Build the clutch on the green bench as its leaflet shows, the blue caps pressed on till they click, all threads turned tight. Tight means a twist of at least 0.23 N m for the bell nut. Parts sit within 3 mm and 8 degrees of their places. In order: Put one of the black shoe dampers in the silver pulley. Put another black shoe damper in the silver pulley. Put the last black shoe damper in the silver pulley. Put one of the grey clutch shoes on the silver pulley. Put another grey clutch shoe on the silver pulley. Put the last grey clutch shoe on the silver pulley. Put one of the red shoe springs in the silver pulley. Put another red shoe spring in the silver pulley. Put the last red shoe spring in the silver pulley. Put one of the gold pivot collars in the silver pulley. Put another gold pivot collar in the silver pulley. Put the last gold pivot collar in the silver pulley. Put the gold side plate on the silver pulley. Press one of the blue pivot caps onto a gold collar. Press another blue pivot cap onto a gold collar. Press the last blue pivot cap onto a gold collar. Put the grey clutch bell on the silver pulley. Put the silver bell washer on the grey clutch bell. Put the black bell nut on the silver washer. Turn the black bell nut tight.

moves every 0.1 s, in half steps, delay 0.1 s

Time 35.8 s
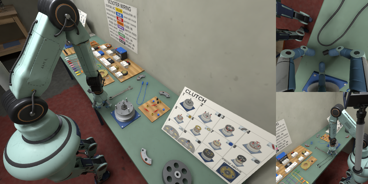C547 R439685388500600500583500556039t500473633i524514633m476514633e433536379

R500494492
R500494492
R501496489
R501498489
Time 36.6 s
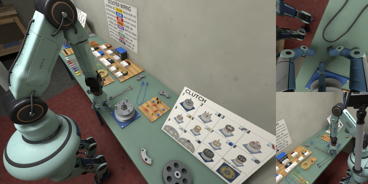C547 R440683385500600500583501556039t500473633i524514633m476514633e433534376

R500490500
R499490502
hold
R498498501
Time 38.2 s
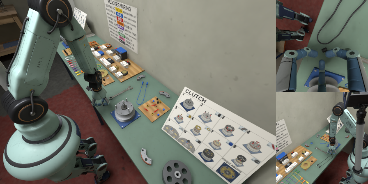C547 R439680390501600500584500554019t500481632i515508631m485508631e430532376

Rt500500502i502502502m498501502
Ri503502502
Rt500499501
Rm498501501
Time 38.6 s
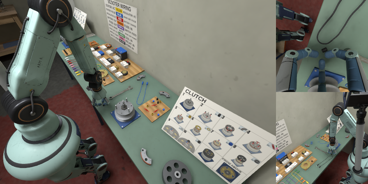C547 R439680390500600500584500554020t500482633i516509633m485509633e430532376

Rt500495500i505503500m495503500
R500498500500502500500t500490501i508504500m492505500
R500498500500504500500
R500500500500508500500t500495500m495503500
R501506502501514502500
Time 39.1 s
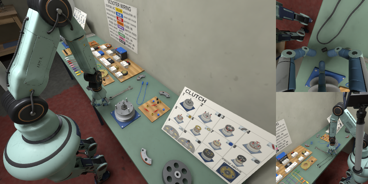C547 R439680390500600500586500552036t500473633i522513633m478513633e430532376

R499516504501518502500i501501500
R501522504500520500500
R501522502499520498500
R501520502501516498500
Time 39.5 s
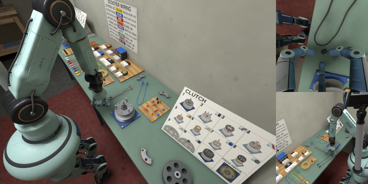C547 R439684390499600500592501539039t500472633i524514633m476514633e432535379

R500516500502510499500
R502512499
R500506500
hold
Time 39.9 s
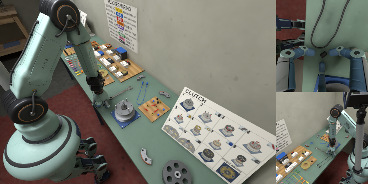C547 R439687390499600500594501533039t500472633i524514633m476514633e434538381

hold
hold
R501500498500500500500
R500500494
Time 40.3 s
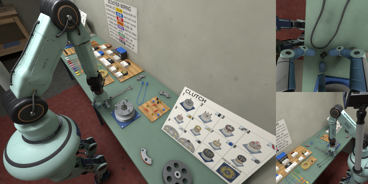C547 R439687390499600500594501533039t500472633i524514633m476514633e434538381

R499498490499500498500
R499496490
R498494492
R498494494
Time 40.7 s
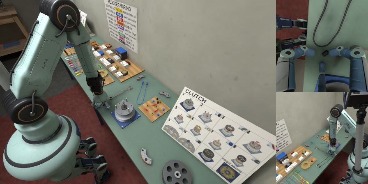C547 R439686388499600500594501534039t500472633i524514633m476514633e434537380

R498494494
R498494492
R500494492
R500494492
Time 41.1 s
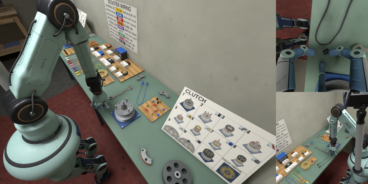C547 R438684387499600500594501533039t500472633i524514633m476514633e433535378

R498494492
R497496490
R499496490
R499498490
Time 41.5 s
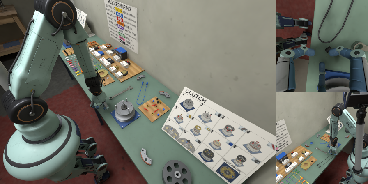C547 R438683385499600500594501533039t500472633i524514633m476514633e433534377

R500500492
R498498494
R499496496501500498500
R499496498
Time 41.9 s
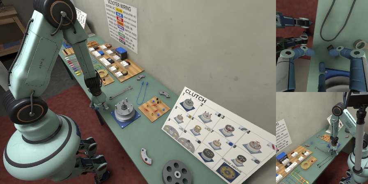C547 R438683384499600500594501534039t500472633i524514633m476514633e433533376

hold
hold
hold
R501498504500500500500t500506500i496497500m504498500
R502496508
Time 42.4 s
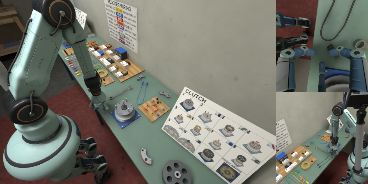C547 R438682384499600500594501533039t500473633i524514633m476514633e432533375

R503494516498498501500i496497500m504498500
R501492525t500503500i495498500m504497500e488496503
R505490526500498500500t500502500i496498500m504497500
R497490518t500503500
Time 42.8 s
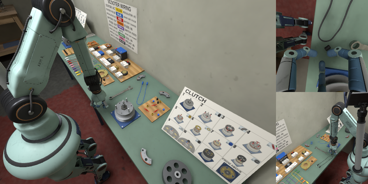C547 R439683387499600498594501534027t500479633i519511633m481511633e431534377

R498480513502498499500t500500499i498499499m502499499
Rt500500499i499499500m501500500
Rt500501499i497498498m503498498
Rt500505498i493496496m507496496
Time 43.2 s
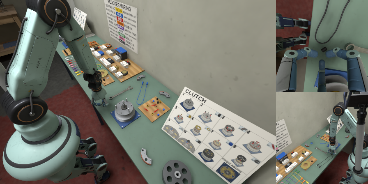C547 R439680389500600499594501535022t500480632i516509632m484509632e430532376

Rt500500501i500500501m500500501
Rt500500501i502501502
hold
Rm498501501
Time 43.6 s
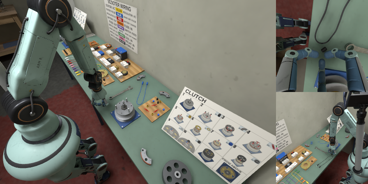C547 R439680389500600499594500535019t500481632i515508632m485508632e430532376

Rt500498500i503502500m498502500
R500498500500498500500t500496500i504503500m496503500
R500498500502496499500
R501504502502492499500i502501500
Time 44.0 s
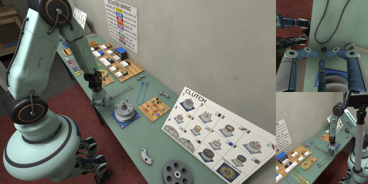C547 R439680389500600499593500536026t500479632i518511633m482511633e430532376

R500514506500486500500
R500522508500484500500
R502528506500484500500
R503526503502488499500
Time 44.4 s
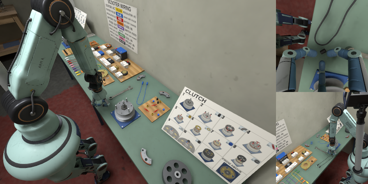C547 R439684390500600500589500546029t500478632i519511633m480512633e432536379

R502516501501494498500
R500508500
R500504500
hold
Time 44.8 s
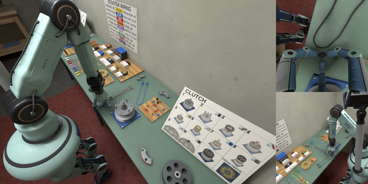C547 R439687391499600500587500549029t500478632i519511633m480512633e434538381

hold
hold
hold
hold
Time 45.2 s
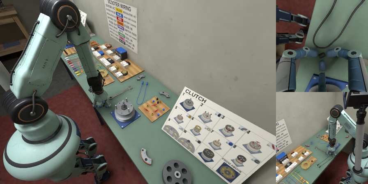C547 R439687391500600500587500549029t500478632i519511633m480512633e434538381

R500500500500500500500
R501500496
R500500492
R501498489
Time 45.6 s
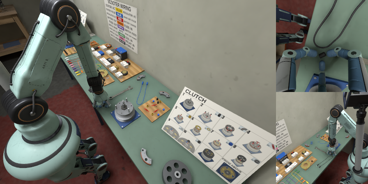C547 R439687390499600500587500549029t500478632i519511633m480512633e434538381

R500496492499500498500
R500494494
R500494494
R500494494
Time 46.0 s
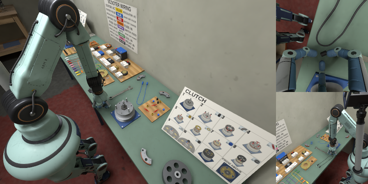C547 R439686388500600500587500549029t500478632i519511633m480512633e434536379

R500492492
R500492492
R500494492
R500496492
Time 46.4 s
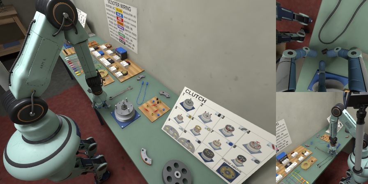C547 R439684386500600500587500549029t500478632i519511633m480512633e433535377

R500496492
R499496490
R499498490
R499500490
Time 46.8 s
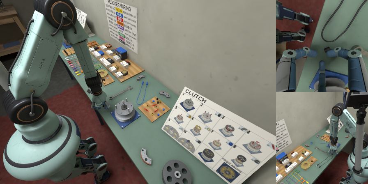C547 R439683384500600500587500549029t500478632i519511633m480512633e433534376

R500498494
R499494498
hold
R500498500
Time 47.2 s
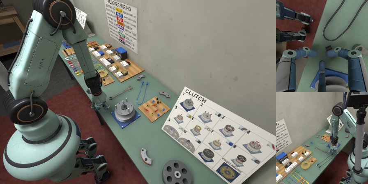C547 R439682384500600500587500549029t500478632i519511633m480512633e433533375

hold
hold
R499498504t500504500i497498500m503498500
R498496509t500503499i497498498m503498498
R499492513t500506498i493496496m507496496
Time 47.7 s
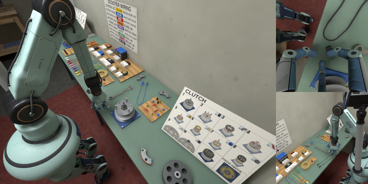C547 R439682384500600500587500549026t500479632i518510633m481511633e432533375

R499488517t500501500i498499499m502498499e489492499
R501490518501502502500t500504498i494497497m506496497e485494492
R493492512t500499500i500500501m500500501
Rt500504498i495497498m505497498
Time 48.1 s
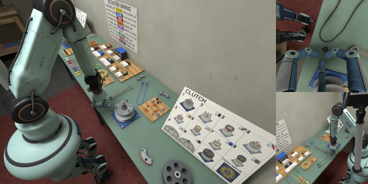C547 R439681387500600500587500549016t500483631i513508630m487508630e430532375

Rt500498502i503502503m497502503
hold
hold
hold
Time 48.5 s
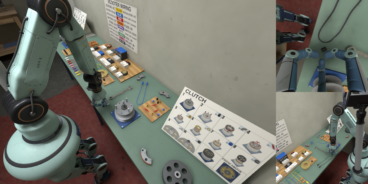C547 R439680388500600500587500549018t500482632i514508632m485508632e430531375

R500500500
Ri501500500
hold
Rt500496500i504502500m496502500
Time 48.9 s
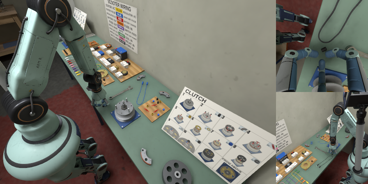C547 R439680388500600500587500549021t500481633i516509633m484509633e430531375

R501498502
hold
R499508504
R498518507
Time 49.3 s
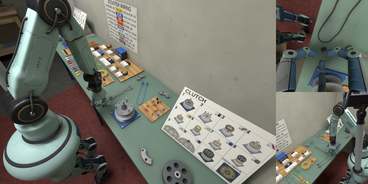C547 R439680388500600500587500549028t500478633i519511633m481511633e430532376

R500526506498502501500
R502530506
R501524504
R500514500
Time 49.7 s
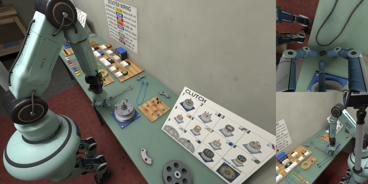C547 R439686390499600499588501548029t500478632i519511633m480511633e433537380

R500506500
R500502500
hold
hold
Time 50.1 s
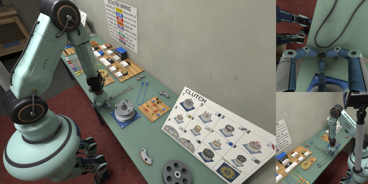C547 R439687390499600499588501548029t500478632i519511633m480511633e434538381

R500500500500500500500
R501500496
R500498494
R501498496
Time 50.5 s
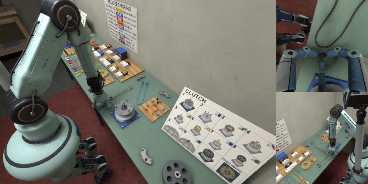C547 R439687389499600499588501548029t500478632i519511633m480511633e434537380

hold
hold
R500492500t500501500i499499500m501499500
R500484500t500503499i496498498m504498498
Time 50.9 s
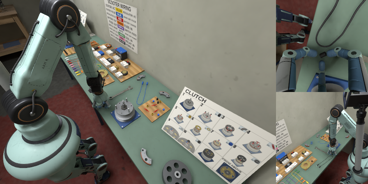C547 R439686389499600499588501548029t500478633i519511633m481511633e433537380

R499472498t500504500i497498500m503498500
R498464494501498502500t500504498i495497497m505497497
R497470490t500502501i499500501m501500501
R497482490t500502499i496498498m504498498
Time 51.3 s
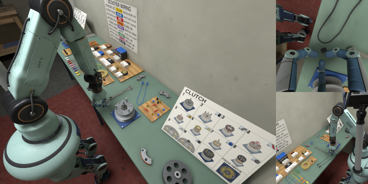C547 R439679388500600500587500549019t500482631i515508631m485508631e430531375

R498498494500500500500t500498501i501501501m499501501
R500508500t500499501i501501501
R500508500t500499501
hold
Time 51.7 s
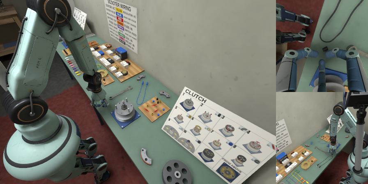C547 R439680387499600500587501549021t500481633i516509632m484509632e430531375

Rm500500501
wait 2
R501498502t500496500i504502500m496502500
R501498504
R500506506
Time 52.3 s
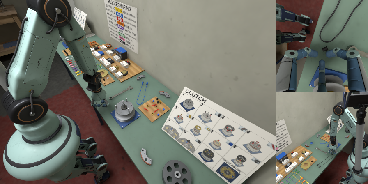C547 R439680387500600500587500549026t500478633i518511632m482510633e430531375

R501516510499502498500
R501522510
R502524508501502498500
R502522506
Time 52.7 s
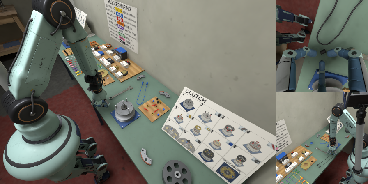C547 R439684389500600500588500547030t500477633i520511632m480511633e432535378

R501518504
R501514502
Re502506506
hold
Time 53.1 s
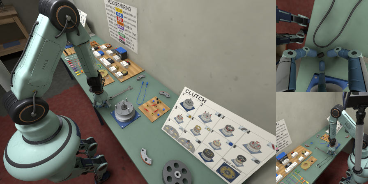C547 R439687389501600500588499547030t500477633i520511632m480511633e432538379

hold
hold
hold
hold
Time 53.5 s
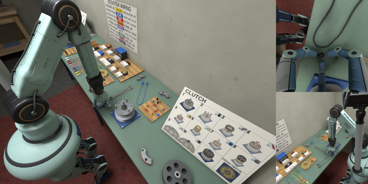C547 R439687390500600500588500547030t500477633i520511632m480511633e434538381

hold
R502500499
R500500494
R499500490
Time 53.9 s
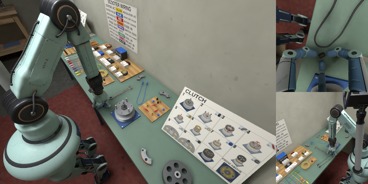C547 R439687389500600500588500547030t500477633i520511632m480511633e434537380

R499498490
R500496492
R500494494
R500492492
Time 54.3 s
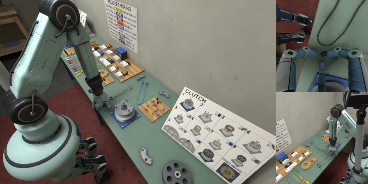C547 R439686387500600500588500547030t500477633i520511632m480511633e434537379

R500492492
R500494492
R500496492
R500494492
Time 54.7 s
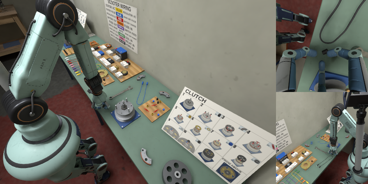C547 R439684385500600500588500547030t500477633i520511632m480511633e433535377

R500494492
R499496490
R499498490
R499500490
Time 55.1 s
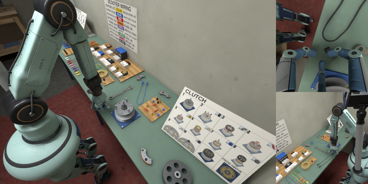C547 R439683383500600500588500547030t500477633i520511632m480511633e433534376

R500498492
R499496496
R500494500
hold
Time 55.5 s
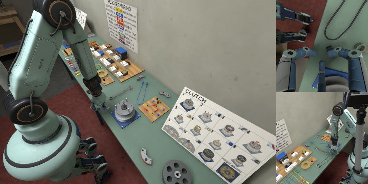C547 R439682382500600500588500547030t500477633i520511632m480511633e433533375

hold
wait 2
R500498500
hold
hold
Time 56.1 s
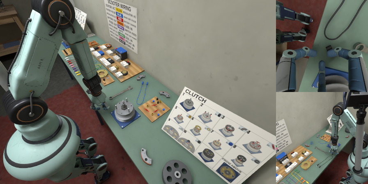C547 R439682382500600500588500547030t500477633i520511632m480511633e433533374

hold
R501500502500496500500
R501500502500492500500
R500498500500488500500
R499498502500482500500
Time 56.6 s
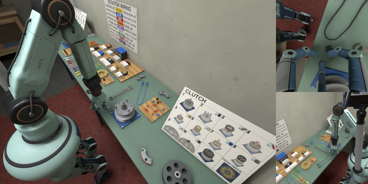C547 R439682383500600500586500551030t500477633i520511632m480511633e432533374

R499496502498474501500
R497496503498468501500e496498499
R500494506501464502500
R497498503501460502500
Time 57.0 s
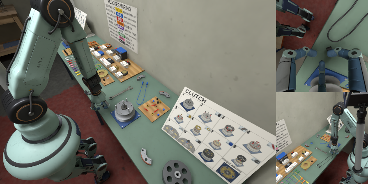C547 R439682384500600500575500566030t500477633i520511632m480511633e432532375

R497490505500462500500e493494496
R503494510498464501500e490496495
R498496507499458502500
R495490506501458502500
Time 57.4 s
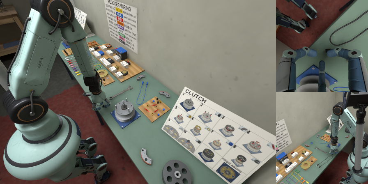C547 R439680385500600500554500584030t500477633i520511632m480511633e431531374

R500494506501462502500
R502496506501462502500
R499496504500464500500
R497496505500466500500
